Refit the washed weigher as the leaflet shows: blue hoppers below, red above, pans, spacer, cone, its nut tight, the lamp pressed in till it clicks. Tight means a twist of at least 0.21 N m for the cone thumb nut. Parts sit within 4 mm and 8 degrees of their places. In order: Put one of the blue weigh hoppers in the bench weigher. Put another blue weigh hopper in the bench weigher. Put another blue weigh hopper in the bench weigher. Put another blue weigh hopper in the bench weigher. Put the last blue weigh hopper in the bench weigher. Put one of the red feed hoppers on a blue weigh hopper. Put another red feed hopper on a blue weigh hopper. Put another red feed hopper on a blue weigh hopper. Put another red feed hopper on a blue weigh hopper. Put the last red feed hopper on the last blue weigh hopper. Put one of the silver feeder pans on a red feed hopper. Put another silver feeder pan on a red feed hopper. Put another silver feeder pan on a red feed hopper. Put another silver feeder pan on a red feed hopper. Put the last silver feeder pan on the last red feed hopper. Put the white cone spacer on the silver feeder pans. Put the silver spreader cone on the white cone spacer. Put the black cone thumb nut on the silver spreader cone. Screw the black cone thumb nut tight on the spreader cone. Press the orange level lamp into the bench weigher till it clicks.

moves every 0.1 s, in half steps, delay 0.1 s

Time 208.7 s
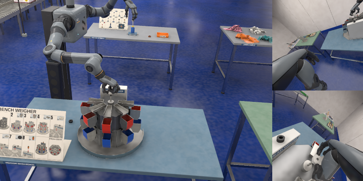C531 R471706577501600500600499494014t516525608i526566609m506545563r486542557e372664625 L494643797500600500424500566069t517496624i527411625m506411625r487460567e429651864

R500512500
R500512500
R500510500
R500504500
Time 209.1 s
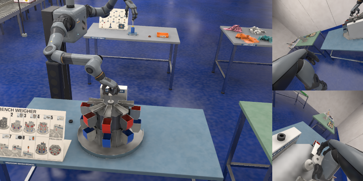C531 R471708577501600500600499494014t516525608i526566609m506545563r486542557e372665626 L495643797500600500424500566069t517496624i527411625m506411625r487460567e429651864

hold
hold
R500512500
R500528500
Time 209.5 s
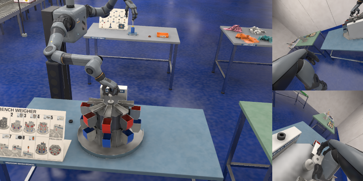C531 R471709577501600500600499494014t516525608i526566609m506545563r486542557e372665626 L494643797500600500424500566069t517496624i527411625m506411625r487460567e429651864

R500542500t503504498r500501500
R501548498
R500538500
R500524500501500498500
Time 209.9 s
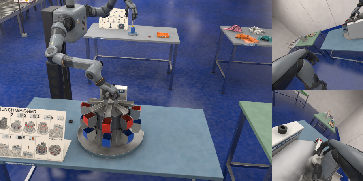C531 R471718577501600500600499494014t518525608i526566609m506545563r486543557e373668627 L494643797500600500424500566069t517496624i527411625m506411625r487460567e429651864

R500512500
R500506500
hold
hold
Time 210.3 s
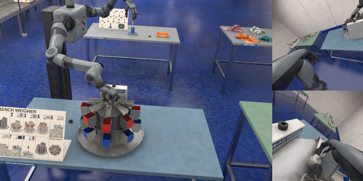C531 R471721577502600500600498494014t518525608i526566609m506545563r486543557e374669628 L494643797500600500424500566069t517496624i527411625m506411625r487460567e429651864

hold
Rt500502499i499496498
R500498500t499500500i500499500
R500494500t500499500i500501500
R500488500t500498500i500502500
R500478500t501497500i500502500
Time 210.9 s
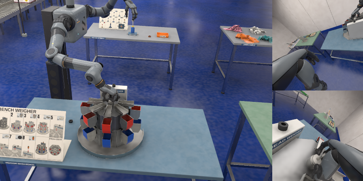C531 R471720577502600500600498494016t517524608i526567610m506545563r486543557e373669628 L494643797500600500424500566069t517496624i527411625m506411625r487460567e429651864

R498468499t500497500i500503500
R489446489t500493500i501508500m500499504r500498504
R476430481t500495499i501507499m500500506r500498506e483464484
R450432490m500500506r500498507
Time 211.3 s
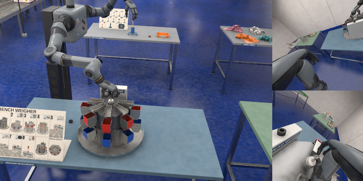C531 R470713576502600500600498494021t517520608i526571610m506545564r486543557e372666626 L495643797500600500424500566069t517496624i527411625m506411625r487460567e429651864

R423448506m500500506r500499505
R407476525m500500505r500499504
R400500540i500499500m500499505
R402522545501500503500r500500502
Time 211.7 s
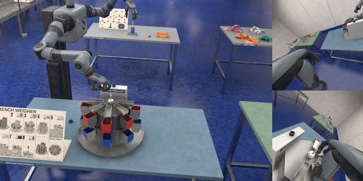C531 R453702578502600500600498495027t518517607i527576609m506544573r487540565e357661626 L494643797500600500425500566069t517496624i527411625m506411625r487460567e429651864

R405532544t500501500
R406540543
R406546538
R405552534
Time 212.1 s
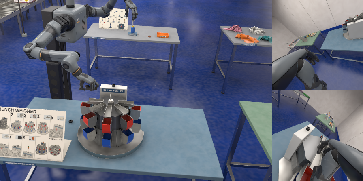C531 R433709588502600499600498495025t518518607i527575609m506544575r487540567e336665635 L495643797500600500425500566069t517496624i527411625m506411625r487460567e429651864

R406556532
R411560530
R415562527
R417566521501500503500
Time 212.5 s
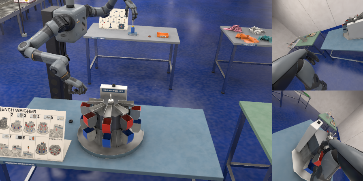C531 R416720594502600500600498495025t518518607i527575609m506544575r487540567e322669649 L494643797500600500425500566069t517496624i527411625m506411625r487460567e429651864

R419568518
R419572516
R422574515
R423576513
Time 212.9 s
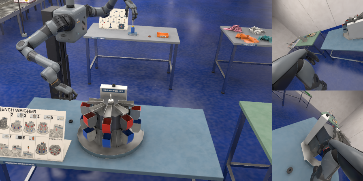C531 R396736598501600500600499495025t518518607i527575609m506544575r487540567e314671660 L494643797500600500424500566069t517496624i527411625m506411625r487460567e429651864

R424576509
R428578506
R429580504
R432578501
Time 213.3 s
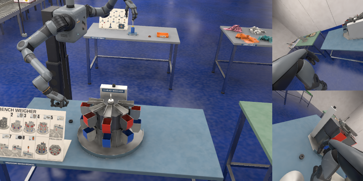C531 R380754600501600500600499494025t518518607i527575609m506544575r487540567e311674668 L494643797500600500424500566069t517496624i527411625m506411625r487460567e429651864

R435578500
R444568500
R456552501
R477528499
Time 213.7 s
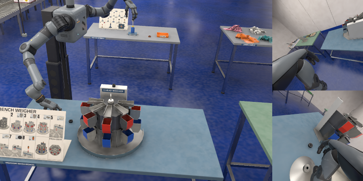C531 R367769600501600500600499494025t518518607i527575609m506544575r487540567e314678671 L494643797500600500424500566069t517496624i527411625m506411625r487460567e429651864

hold
hold
hold
hold
